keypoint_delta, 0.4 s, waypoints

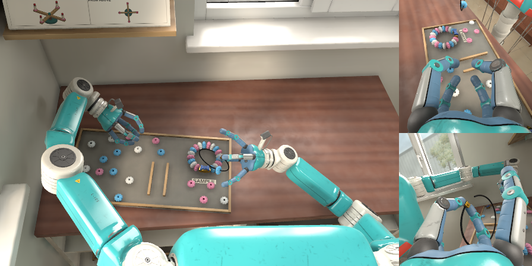R 105 881 530, -91 -35 -21, -41 83 38, 6, tips 0 -9 123, 75 0 122, 0 10 123, -75 0 122. L -161 935 635, 77 54 -33, 11 -63 -77, 32, tips 0 23 123, 23 0 123, 0 -23 123, -23 0 123. Base. Camera 1080, 3 82 57, 100 -4 0

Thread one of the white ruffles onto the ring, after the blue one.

R501500500497505503502495498t500506497i499500500m500491495r500500500 L436496507438596539398570551t500500500i500500500m500500500r500500500 B500500500
